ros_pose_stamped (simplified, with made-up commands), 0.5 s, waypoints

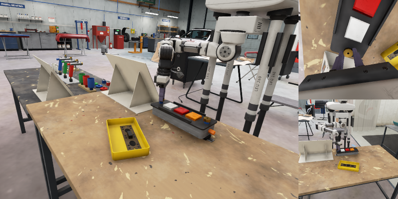R 603 -124 97, 0 0 -100, 84 55 0, 27. Base. Camera 1222 463 407, -63 -69 -36, -75 65 6
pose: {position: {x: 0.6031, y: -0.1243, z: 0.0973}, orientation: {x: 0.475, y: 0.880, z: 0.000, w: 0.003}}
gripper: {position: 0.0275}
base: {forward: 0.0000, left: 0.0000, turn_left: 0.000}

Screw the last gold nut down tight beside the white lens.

pose: {position: {x: 0.6037, y: -0.1237, z: 0.0975}, orientation: {x: 0.864, y: 0.504, z: 0.000, w: 0.002}}
gripper: {position: 0.0215}
base: {forward: 0.0006, left: -0.0009, turn_left: 0.000}
